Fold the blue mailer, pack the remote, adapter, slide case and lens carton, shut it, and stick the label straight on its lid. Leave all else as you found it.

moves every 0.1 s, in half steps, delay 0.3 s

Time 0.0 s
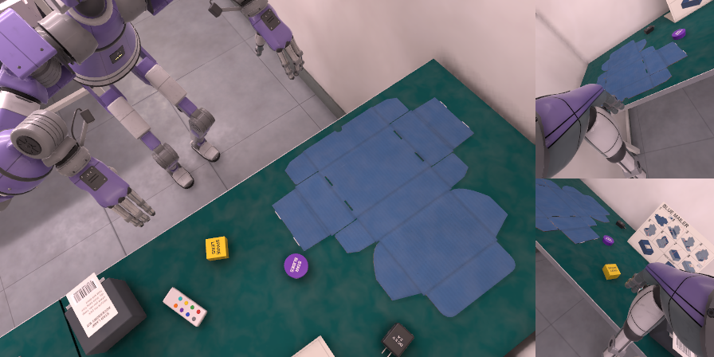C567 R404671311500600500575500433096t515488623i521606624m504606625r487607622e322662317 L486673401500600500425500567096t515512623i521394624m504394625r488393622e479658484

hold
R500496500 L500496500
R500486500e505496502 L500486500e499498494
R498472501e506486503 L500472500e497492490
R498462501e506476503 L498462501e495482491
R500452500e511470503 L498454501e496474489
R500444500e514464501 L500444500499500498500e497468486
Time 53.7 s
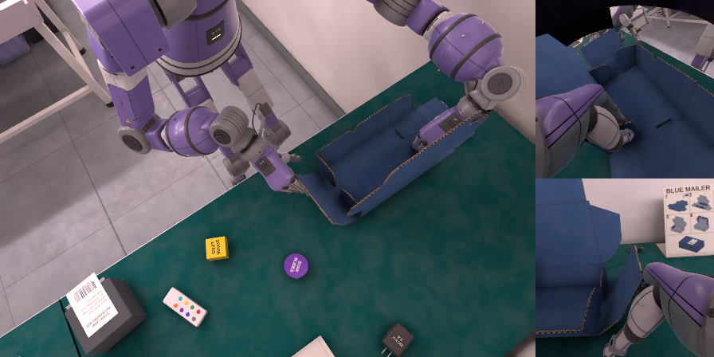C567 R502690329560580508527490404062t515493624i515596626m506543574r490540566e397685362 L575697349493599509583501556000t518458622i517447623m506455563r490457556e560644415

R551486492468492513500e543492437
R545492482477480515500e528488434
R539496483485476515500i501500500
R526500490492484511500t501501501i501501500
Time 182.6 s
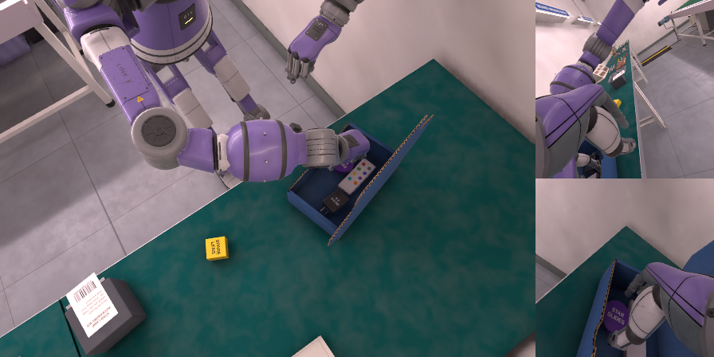C567 R527693342499600499582501557045t515506624i515588626m507543574r490540566e438629324 L500662381482597482569526568010t515471624i515435625m507457574r490460566e545622476

R420468446502514499500e412476464
R401496434503516501500e393490468
R394506429501516502500e391496476
R390510431501518502500e387498485
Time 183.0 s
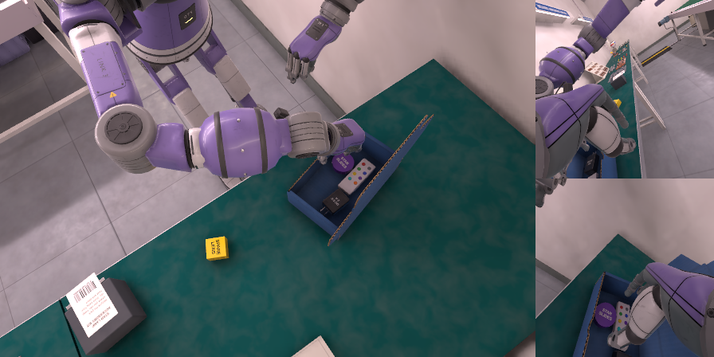C567 R519677337500600499585501553045t515506624i515588626m507543574r490540566e430618318 L500662381481597482569526568010t515471624i515435625m507457574r490460566e545622476

R391508432501518502500e390498495
R393506431501516502500e396498503
R395506430500516500500e398496511
R393508431500518500500
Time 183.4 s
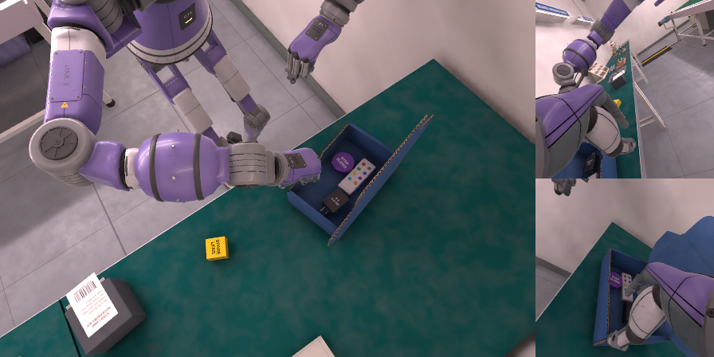C567 R495678321500600500592500540045t515506624i515588626m507543574r490540566e405617312 L500662381481597482569526568010t515471624i515435625m507457574r490460566e545622476

R392506430501518502500
R393508431501518502500
R401506434500516500500
R413506443501514502500
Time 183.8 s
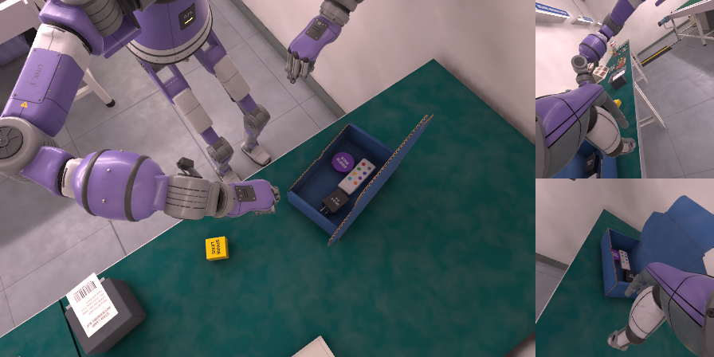C567 R472679306500600500596500528045t515506624i515588626m507543574r490540566e382616314 L500662381482597482569526568010t515471624i515435625m507457574r490460566e545622476

R428504453501512502500
R448502465498508501500
R471502482498504501500
hold
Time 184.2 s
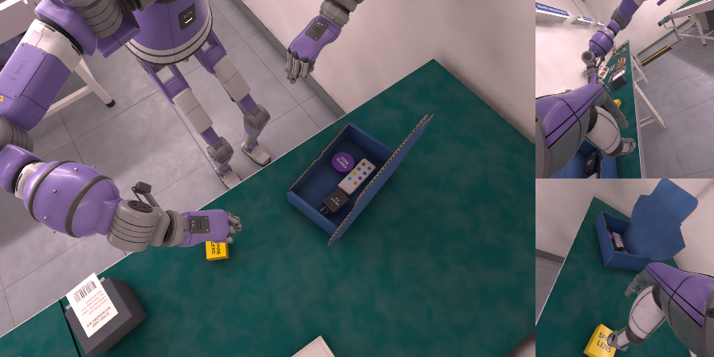C567 R451680292500600500599500516045t515506624i515588626m507543574r490540566e367616319 L500662381481597482569526568010t515471624i515435625m507457574r490460566e545622476

hold
hold
hold
hold
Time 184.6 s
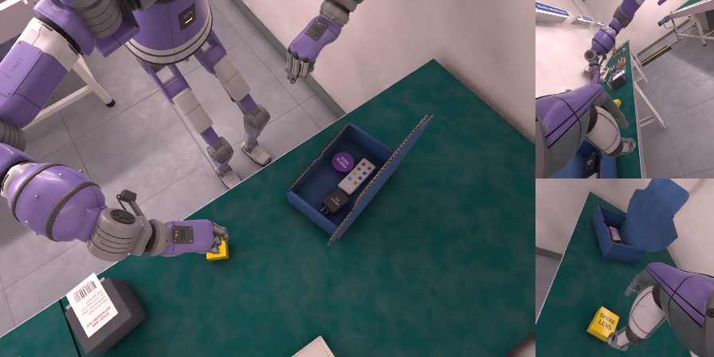C567 R446681288500600500599500514045t515506624i515588626m507543574r490540566e363616321 L500662381482597482569526568010t515471624i515435625m507457574r490460566e545622476

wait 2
R501528502
R501556502e514506492
R500568500e515514494
R499564498500502500500e515518494
R498558501
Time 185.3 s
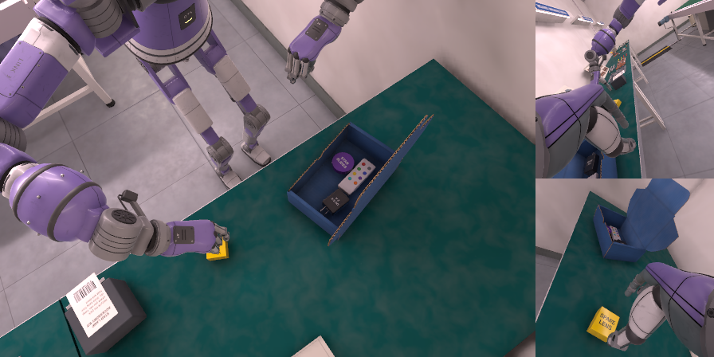C567 R446683289499600500599501514045t515506624i515588626m507543574r490540566e363616321 L500662381482597482569526568010t515471624i515435625m507457574r490460566e545622476

R500542500
R498524501
hold
R500500500
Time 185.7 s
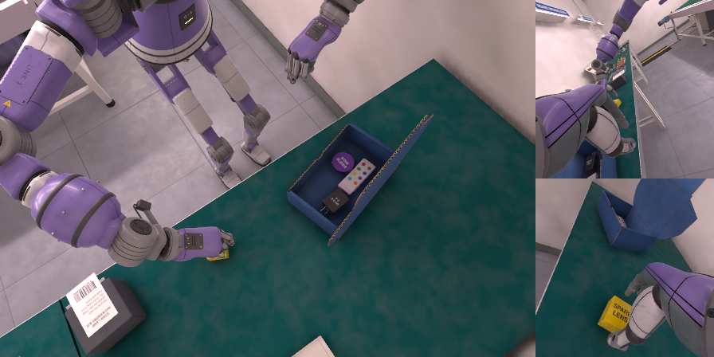C567 R446697289499600500599501513045t515506624i515588626m507543574r490540566e367620320 L500662381481597482569526568010t515471624i515435625m507457574r490460566e545622476

Rt500502500i500498500
Rt500504500i500496500
Rt500504500i500496500
Rt500504500i500496500
Rt500504500i500496500
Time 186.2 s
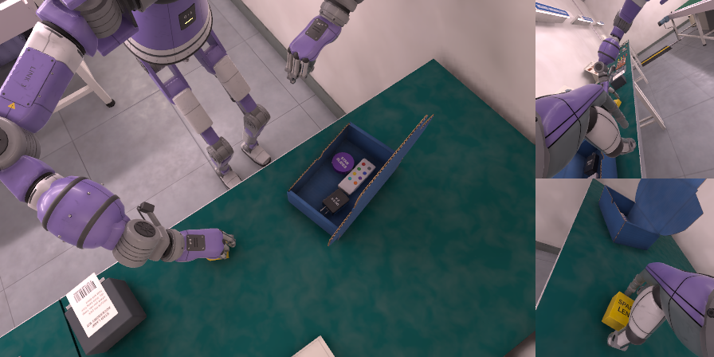C567 R446700289499600500599501513045t515506624i515588626m507543574r490540566e368621320 L500662381482597482569526568010t515471624i515435625m507457574r490460566e545622476

Rt500504500i500495500
Rt500503500i500495500
Rt500503500i500495500
Rt500503500i500495500
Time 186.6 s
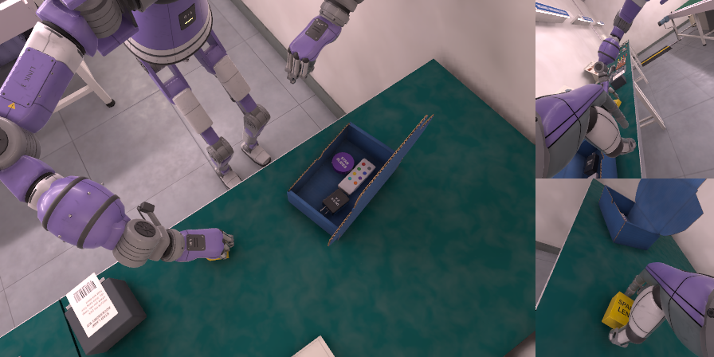C567 R446700289499600500599501513036t515511624i515582626m507543574r490540566e368621320 L500662381482597482569526568010t515471624i515435625m507457574r490460566e545622476

Rt500504500i500495500
Rt500504500i500498500
Ri500495499
Rt501510499i501489498m500500498r500500498
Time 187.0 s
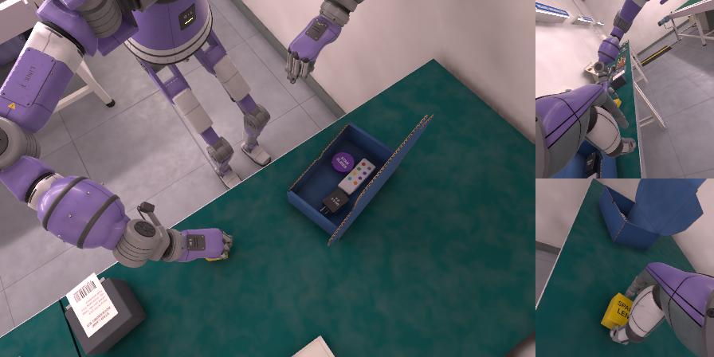C567 R446700289499600500599501513030t515515624i515576626m507543574r490540566e368621320 L500662381482597482569526568010t515471624i515435625m507457574r490460566e545622476

Rt502517497i502483496m500500497r500500497
Rm500500497
Rt501519496i502482496m500500497r500500497
Rt501518497m500500497r500500497
Rm500500497
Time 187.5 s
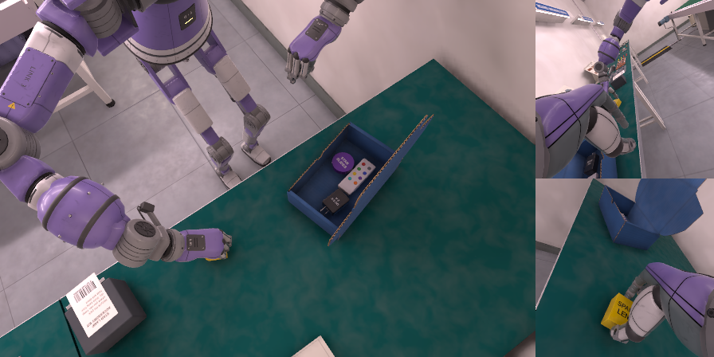C567 R446700289499600500599501513028t515516624i515574625m507543572r490541564e368621320 L500662381482597482569526568010t515471624i515435625m507457574r490460566e545622476

Rm500500497r500500497
R500496500
R500474500m500500497r500501497
R502450499
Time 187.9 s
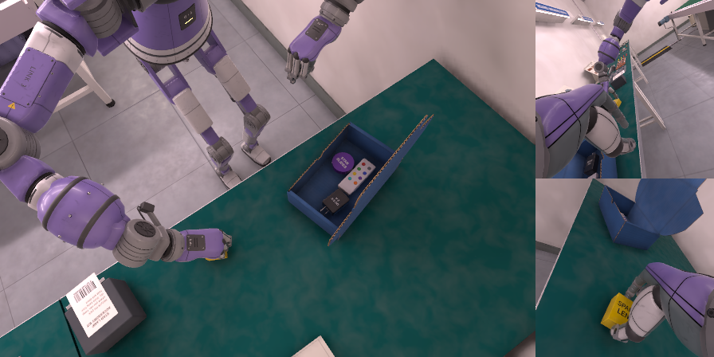C567 R446700289499600500599501513027t515517624i515574625m507543568r490541560e368621320 L500662381482597482569526568010t515471624i515435625m507457574r490460566e545622476

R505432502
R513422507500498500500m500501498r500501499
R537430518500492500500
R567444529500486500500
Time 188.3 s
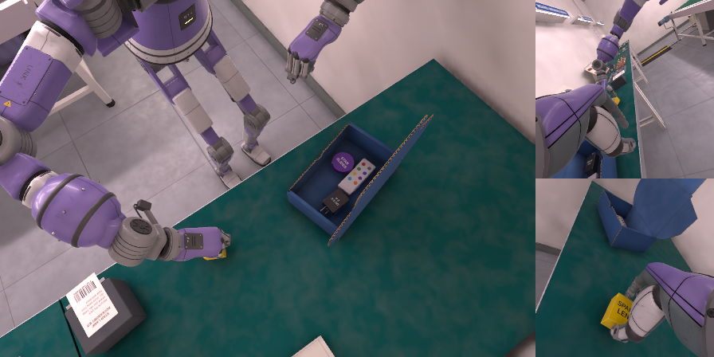C567 R446696289499600500599501513027t515517624i515574625m507544565r490541557e366619320 L500662381482597482569526568010t515471624i515435625m507457574r490460566e545622476

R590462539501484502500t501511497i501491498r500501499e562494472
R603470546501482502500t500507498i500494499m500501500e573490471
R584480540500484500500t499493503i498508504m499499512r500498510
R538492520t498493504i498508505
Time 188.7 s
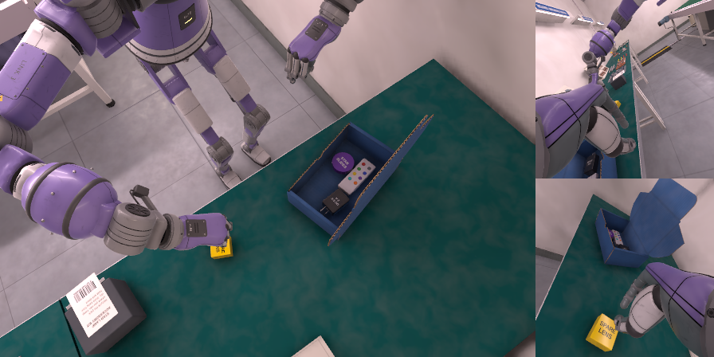C567 R452681292499600500599501517006t516531622i517558622m507544563r490542556e368616319 L500662381482597482569526568010t515471624i515435625m507457574r490460566e545622476

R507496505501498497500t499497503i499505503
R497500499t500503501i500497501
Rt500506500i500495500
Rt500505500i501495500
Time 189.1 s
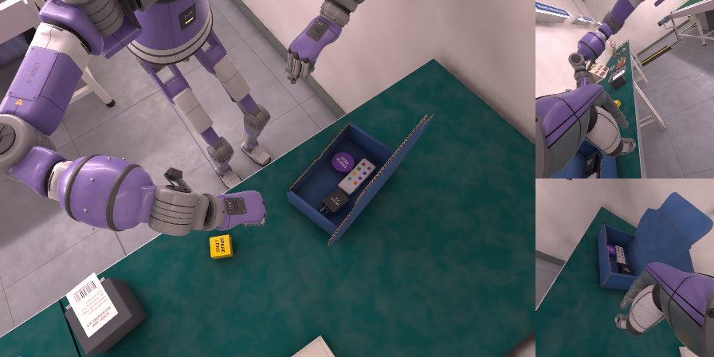C567 R471675300499600500596501529006t515531623i516561625m506543572r490540564e380615314 L500662381481597482569526568010t515471624i515435625m507457574r490460566e545622476

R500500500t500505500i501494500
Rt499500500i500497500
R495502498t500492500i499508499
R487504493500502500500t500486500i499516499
